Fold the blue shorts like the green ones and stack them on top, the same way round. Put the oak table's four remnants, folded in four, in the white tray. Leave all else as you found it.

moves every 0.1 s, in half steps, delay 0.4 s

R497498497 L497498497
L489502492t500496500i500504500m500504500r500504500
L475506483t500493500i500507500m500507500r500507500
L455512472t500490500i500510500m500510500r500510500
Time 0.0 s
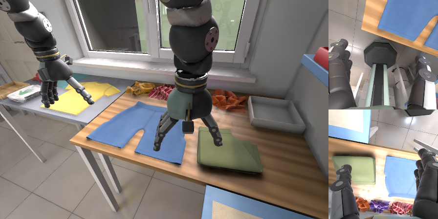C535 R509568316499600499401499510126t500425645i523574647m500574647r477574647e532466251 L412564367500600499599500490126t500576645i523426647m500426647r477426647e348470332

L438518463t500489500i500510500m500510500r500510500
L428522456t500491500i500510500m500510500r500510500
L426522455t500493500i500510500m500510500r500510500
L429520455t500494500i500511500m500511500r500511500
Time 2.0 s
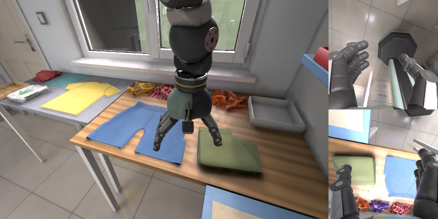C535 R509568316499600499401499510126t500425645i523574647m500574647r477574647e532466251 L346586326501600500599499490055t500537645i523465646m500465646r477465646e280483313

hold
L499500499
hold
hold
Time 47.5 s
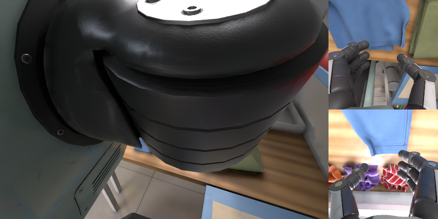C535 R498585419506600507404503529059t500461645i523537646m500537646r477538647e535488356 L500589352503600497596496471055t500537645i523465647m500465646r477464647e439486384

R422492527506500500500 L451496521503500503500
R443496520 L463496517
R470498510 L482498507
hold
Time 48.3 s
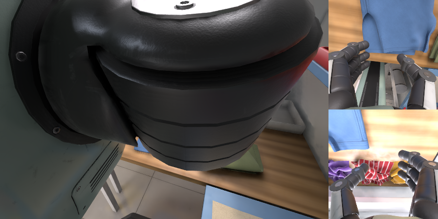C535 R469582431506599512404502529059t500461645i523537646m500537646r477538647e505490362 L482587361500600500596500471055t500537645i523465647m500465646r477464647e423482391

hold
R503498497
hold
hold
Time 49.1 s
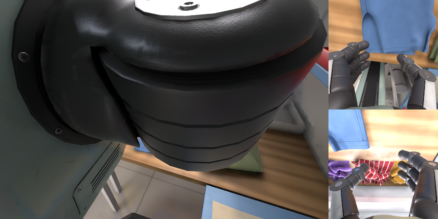C535 R469582430505599512404501529059t500461645i523537646m500537646r477538647e506490362 L482587361500600500596500471055t500537645i523465647m500465646r477464647e423482391

R564548436493500504500 L534536477
R564552433492500506500e583518484 L532538476500500503500
R556548440493500504500 L528536477
R547546450493500504500 L523536480501500501500
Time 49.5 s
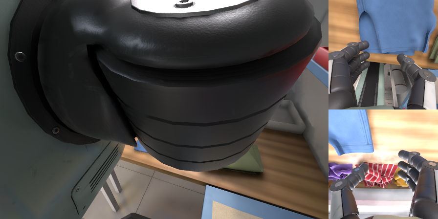C535 R474586426505599512404501529059t500461645i523537646m500537646r477538647e512490362 L484590360500600500596500471055t500537645i523465647m500465646r477464647e426483391

R535542459492500503500 L517534486
R527540470492500503500 L513532490
R517538480493500504500 L507530493
R508534491 L503528494500500500500
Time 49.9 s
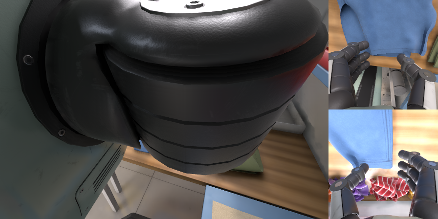C535 R487597412501600507404499529059t500461645i523537646m500537646r477538647e531493358 L491598355498600500596502471055t500537645i523465647m500465646r477464647e435490387

R503530497497500500500 L500526497
R499526499 L497526500
R496524499 L496524499
R496518499 L499516499
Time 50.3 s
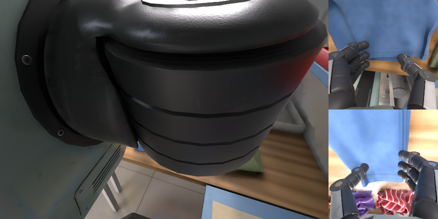C535 R492606407498600501404498529059t500461645i523537646m500537646r477538647e538499357 L494606353498600501596502471055t500537645i523465647m500465646r477464647e441495385

R499512499 L499510499
L499506499
hold
L499498499
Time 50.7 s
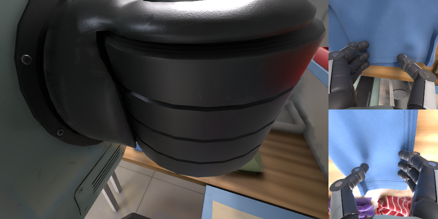C535 R492612407498600500404498529059t500461645i523537646m500537646r477538647e537503357 L494611353497600501596503471055t500537645i523465647m500465646r477464647e442499385

hold
hold
R499500499 L499500499
R499502499 L499502499
R499502499
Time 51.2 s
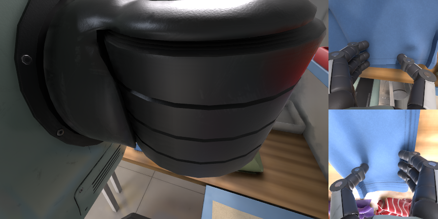C535 R492613407498600500404498529059t500461645i523537646m500537646r477538647e537504358 L494612353498600501596503471055t500537645i523465647m500465646r477464647e443500385

L496502499
R496500499 L493502499
R494500500 L490500499
R492500500 L486500500
R490498501 L482500501
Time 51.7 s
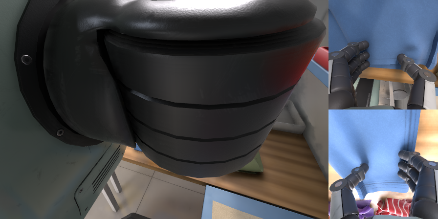C535 R492613407498600500404498529059t500461645i523537646m500537646r477538647e537505358 L494613353498600501596502471055t500537645i523465647m500465646r477464647e442500385

R490498501 L479500501i500499500
R487498501 L476500501m500499500
R489500500i500501500 L479500501
R492500500 L483500500
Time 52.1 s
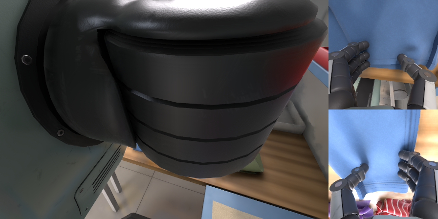C535 R491614407498600500404498529059t500461645i523537646m500537646r477537647e536505358 L492613353498600501596502471055t500537645i523465646m500465646r477465646e442500386

R494498500 L489500500m500499501
Rr500501500
Ri500501501 Lt500500501
Lm500499500
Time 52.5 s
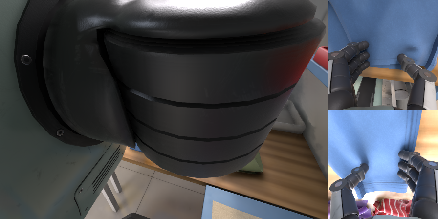C535 R489614407498600500404498529059t500461645i523537646m500537646r477537647e535505359 L488613354498600501596502471055t500538645i523465646m500465646r477465646e439500387

R499496499 L499498499r500499501
R499484499 L499486499
R499468499e499476499 L499470499
R500454500i500500499 L501454499
R503446500i500499499 L506448494500502500500t500500499m500501500r500500499
R517448506500502500500 L517450489r500501499
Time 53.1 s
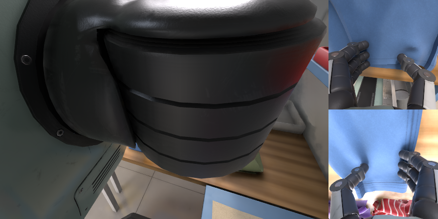C535 R489613408498600500404498529059t500461645i523538647m500537646r477538647e534505359 L487612354498600501596502471056t500538645i523464646m500464647r477465647e438500388

R531454511499504499500 L532456482500504497500
R548460520499506499500 L551462474
R557466525 L564468470499504499500e544482465
R554476523500502497500 L558480470499504499500
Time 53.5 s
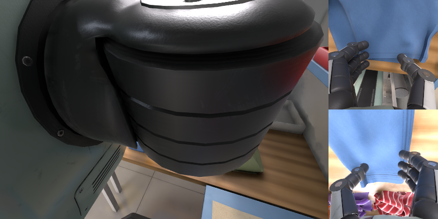C535 R490603408498600501404498529059t500461645i523538646m500537646r477538647e536498357 L488603353498600501595502470056t500537645i523464646m500464647r477464647e437493387

R544484518500502497500 L547488476
R521494510500502500500 L523494486
hold
hold
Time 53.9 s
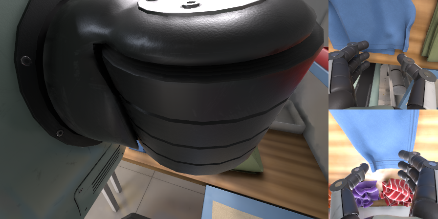C535 R499596412499600500405499532059t500461645i523537646m500537646r477538647e538494356 L498596349499600500595501468056t500538645i523464646m500464647r477465646e443490382

R497498497
Lm500499500r500499500
Lt500506502i500491501m500494501r500489502
Lt500518504i500472501m500482503r500469501
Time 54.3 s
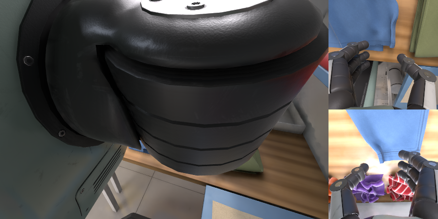C535 R505594415499600500406499533059t500461645i523537646m500537646r477538647e540493355 L504594346499600500594501467056t500538645i523464646m500464647r477465646e447489378

Lt500527503i500446491m500470501r500454495
Lt500529499i500452488m500469498r500453487
Lt500521498i500468486m500479497r500464483
Li500484489r500482489
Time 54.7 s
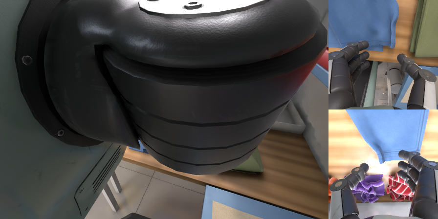C535 R505594415500600500406500533059t500461645i523537646m500537646r477538647e540493355 L504594346500600500594500467058t500538645i523462647m500463647r477462647e447489379

Lt500508498i500489491r500489491
Lr500494495
Ri500501500
Rt500494502i500510502m500506502r500509501
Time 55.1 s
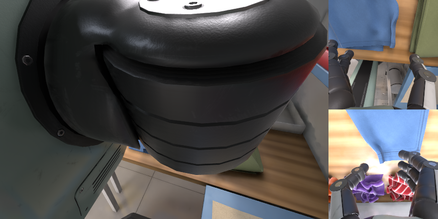C535 R505594415500600500406500533059t500461645i523537646m500537646r477538647e540493355 L504594346500600500594500467121t500568647i523409638m500430648r477409638e447489379

Rt500482504i500529501m500517503r500526501
Rt500473502i500547493m500528501r500543495
Rt500471499i500544488m500529498r500547487
Rt500480497i500531486m500520497r500535485
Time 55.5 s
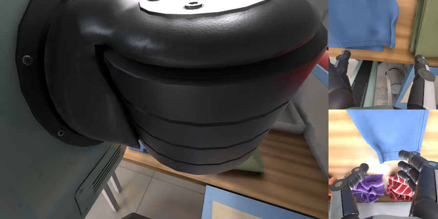C535 R505594415500600500406500533059t500461645i523538646m500537646r477538647e540493355 L504594346500600500594500467126t500575645i523398630m500426647r477398629e447489379

Rt500488497i500517490
Rt500494498i500510493m500504499r500510493
Ri500507495r500507495
Rt500500499i500505496m500498500r500505496 Lt500498500m500501500
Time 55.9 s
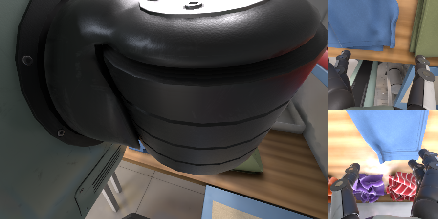C535 R505594415500600500406500533109t500437648i523581643m500564649r477579644e540493355 L504594346500600500594500467126t500576645i523398629m500426647r477397629e447489379

Rt500505499m500494500 L500500500t500495500m500505500
R499498499t500508500m500491500 L501500499t500492500m500508500
R500500500t500510500i500501499m500490500 L503498497t500490499m500510499
Rt500510500m500490500 L504498499t500490499m500510499
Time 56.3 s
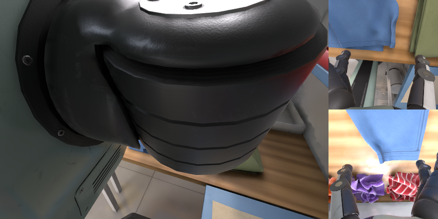C535 R505594415500600500406500533126t500426645i523599632m500574647r477600631e540493355 L504594346500600500594500467126t500576645i523398629m500426647r477397629e447489379

R500500500t500508500m500490500 L506500500t500492499m500510499
R500500500t500506500m500490500 L506502497t500493500m500510500
R501502499t500506500m500489500 L506502497t500494500m500511500
R501502499t500506500m500489500 L504502499t500493500m500511501
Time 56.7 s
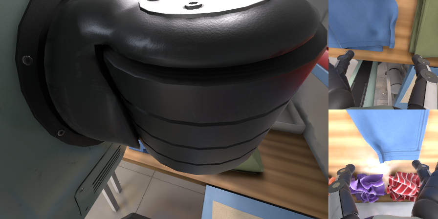C535 R505594415500600500406500533113t500433645i523602630m500564647r477600632e540493355 L505594346500600500594500467115t500568646i523398629m500435647r477397629e448489378

R500502500t500507499m500489500 L504502499t500493499m500511500
R500502500t500508499m500489500 L504504499t500492500m500511500
R500504500t500508500m500489500 L503504500t500492500m500512500
R500504500t500509500m500488500 L501504499t500491500m500512500
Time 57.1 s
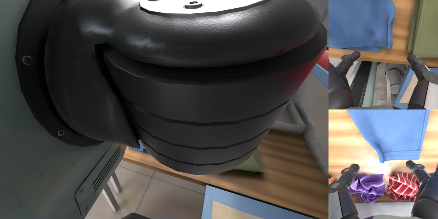C535 R506595415500600500406500533092t500442646i523602629m500552647r477600632e540494355 L507595346500600500594500467093t500559645i523398629m500448646r477397629e449490377

R499504499t500509500m500488500 L501504499t500491500m500512500
R500504500t500509500m500489500 L503504497t500491500m500511500
R500504500t500509500m500495500 L503504497t500491500m500505500
R500504500t500509500m500496500 L501506499t500491500m500504500
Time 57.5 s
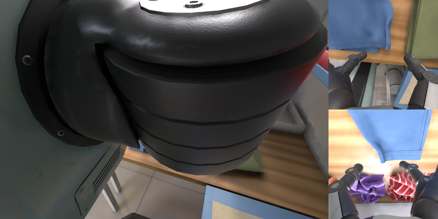C535 R507596416500600500406500533071t500450645i523602629m500539647r477600632e540495355 L508596346500600500594500467072t500551645i523398629m500461647r477397629e450491377

R499504499t500511500 L503506500t500489500
R499504499t500512500 L501506499t500488500
R499506499t500504499i500499501m500493498 L501506499t500497499m500506498
R500506500t500511497i500495504m500481494r500500499 L500506500t500488497i500503503m500520494r500504503
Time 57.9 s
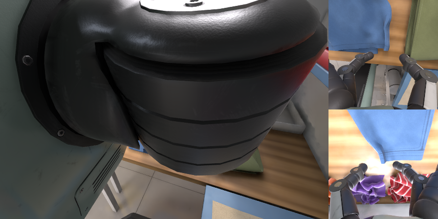C535 R507597416500600500406500533049t500459645i523602629m500526647r477600632e540495355 L509597345500600500594500467050t500541645i523398629m500474647r477397629e451491376

R500506500t500503500i500501500m500501500r500503497 L500506500t500497500i500499500m500499500r500500499
R499506499 L499506499t500496499i500499500m500500501r500499500
R497506497r500507494 L499506499t500500501m500489503
R499506499m500505501r500504496 L499506499r500499499
